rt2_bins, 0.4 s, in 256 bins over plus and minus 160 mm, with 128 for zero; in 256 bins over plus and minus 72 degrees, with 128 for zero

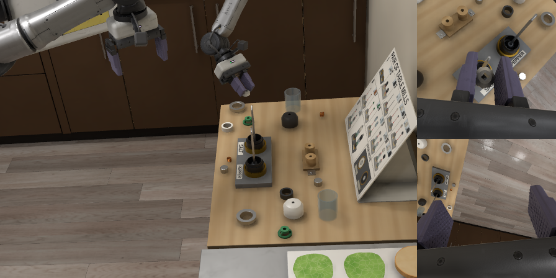R 524 34 1462, 0 0 -100, 0 -100 0, 94. L 166 457 1063, 81 13 -58, 16 -99 0, 24. Base. Camera 1762 -337 2127, -76 31 -57, 44 89 -11

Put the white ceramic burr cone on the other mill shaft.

0 128 128 128 128 128 128 0 126 124 125 128 128 129 217 128 128 128
